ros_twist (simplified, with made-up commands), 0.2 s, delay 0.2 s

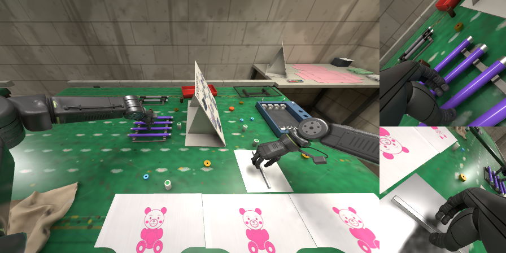R 404 -284 27, 0 0 -100, -1 100 0, 22, tips 13 22 105, 20 57 105, 5 57 105, -9 34 56, -18 33 50. L 620 200 41, 0 0 -100, -100 -2 0, 28, tips 12 -19 104, 20 -59 105, 5 -60 105, -8 -34 56, -18 -33 50. Base. Head 0 42. Camera 137 -1 472, 74 0 -67, 0 -100 0

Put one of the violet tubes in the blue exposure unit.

right_twist: {linear: {x: 0.000, y: -0.001, z: -0.024}, angular: {x: 0.00, y: 0.00, z: 0.00}}
right_gripper: {position: 0.022}
right_thumb: {thumb_x: 0.000, thumb_y: 0.000, thumb_z: 0.000}
right_index: {index_x: 0.000, index_y: 0.000, index_z: 0.000}
right_middle: {middle_x: 0.000, middle_y: 0.000, middle_z: 0.000}
right_ring: {ring_x: 0.000, ring_y: 0.000, ring_z: 0.000}
right_little: {little_x: 0.000, little_y: 0.000, little_z: 0.000}
left_twist: {linear: {x: 0.000, y: -0.001, z: -0.019}, angular: {x: 0.00, y: 0.00, z: 0.00}}
left_gripper: {position: 0.028}
left_thumb: {thumb_x: 0.000, thumb_y: 0.000, thumb_z: 0.000}
left_index: {index_x: 0.000, index_y: 0.000, index_z: 0.000}
left_middle: {middle_x: 0.000, middle_y: 0.000, middle_z: 0.000}
left_ring: {ring_x: 0.000, ring_y: 0.000, ring_z: 0.000}
left_little: {little_x: 0.000, little_y: 0.000, little_z: 0.000}
cmd_vel: {linear: {x: 0.000, y: 0.000}, angular: {z: 0.00}}
head: {pan: 0.00, tilt: 0.00}
